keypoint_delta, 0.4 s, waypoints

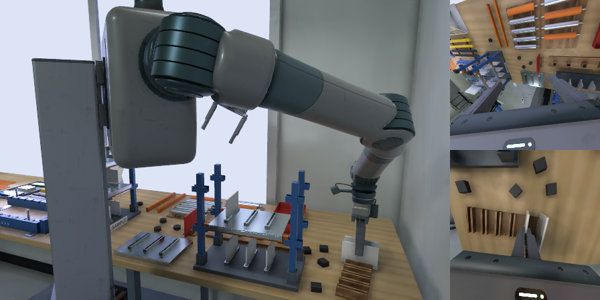R 431 484 910, 0 100 -1, 50 1 87, 4. L -33 148 1306, -48 86 -18, 85 41 -33, 128. Base. Camera 1342, 0 17 99, 100 0 0

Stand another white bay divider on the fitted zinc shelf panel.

R498417499502499505499499496 L500500500 B500500500
